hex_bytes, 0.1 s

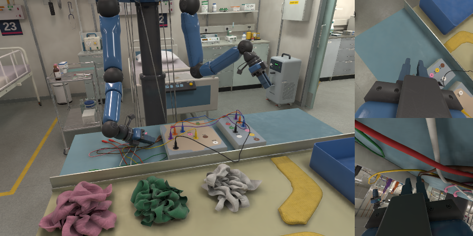R -151 598 1023, 72 54 44, -70 54 47, 16. L 445 376 1166, 48 80 -35, -59 1 -80, 21. Base. Camera 630, -1 42 91, 100 3 0

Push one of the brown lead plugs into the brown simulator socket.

80D80980A800800800D4A800800800800800800C70800800800
